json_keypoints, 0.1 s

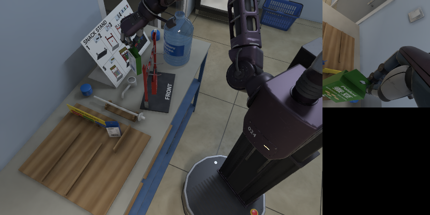R 317 -462 458, 5 -26 -96, 100 -2 6, 0, tips 13 33 105, 20 41 105, 5 43 105, -9 36 47, -18 36 43. Base. Camera 546 114 962, -30 -49 -82, -86 51 0
{"arm": {"points": [311.6, -430.8, 574.1, 307.2, -462.2, 457.9, 327.2, -462.6, 459.0], "thumb": [12.9, 32.6, 104.6], "index": [20.1, 41.5, 105.3], "middle": [5.2, 43.1, 105.1], "ring": [-8.8, 36.0, 46.6], "little": [-18.5, 35.6, 42.6]}, "base": [0.0, 0.0, 0.000]}

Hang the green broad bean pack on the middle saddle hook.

{"arm": {"points": [309.2, -430.6, 575.0, 304.8, -461.9, 458.8, 325.1, -462.4, 459.9], "thumb": [16.2, 49.3, 97.8], "index": [18.5, 36.3, 103.2], "middle": [4.7, 36.9, 102.0], "ring": [-9.0, 36.2, 46.3], "little": [-18.1, 35.6, 42.5]}, "base": [-52.7, 6.7, 0.001]}
